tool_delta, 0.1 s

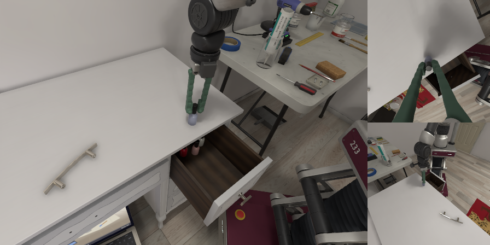R 71 410 439, 0 100 -1, 98 0 22, 15. Camera 671, 7 73 68, 100 -9 0

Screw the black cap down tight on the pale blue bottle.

R501500502500500506485
